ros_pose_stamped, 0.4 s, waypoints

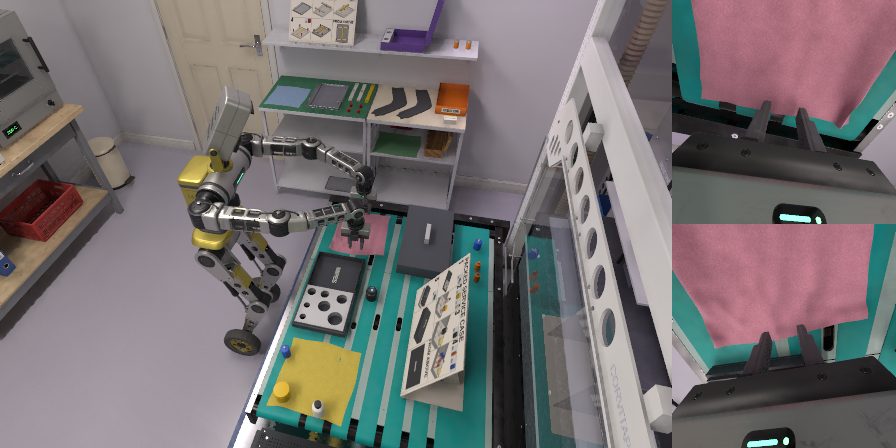R 605 -75 36, 0 1 -100, 100 2 0, 36. L 601 138 33, 0 0 -100, -100 -2 0, 36. Base. Camera 826 -1231 1370, -18 68 -71, 98 21 -4
right_pose: {position: {x: 0.6051, y: -0.0747, z: 0.0358}, orientation: {x: -0.700, y: -0.714, z: -0.003, w: 0.002}}
right_gripper: {position: 0.0359}
left_pose: {position: {x: 0.6010, y: 0.1379, z: 0.0327}, orientation: {x: -0.713, y: 0.701, z: 0.001, w: 0.001}}
left_gripper: {position: 0.0358}
base: {forward: 0.0000, left: 0.0000, turn_left: 0.000}

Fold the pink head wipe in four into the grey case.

right_pose: {position: {x: 0.6049, y: -0.0749, z: 0.0107}, orientation: {x: -0.700, y: -0.714, z: -0.002, w: -0.001}}
left_pose: {position: {x: 0.6009, y: 0.1376, z: 0.0103}, orientation: {x: -0.712, y: 0.702, z: 0.001, w: 0.001}}
base: {forward: 0.0001, left: 0.0000, turn_left: 0.000}
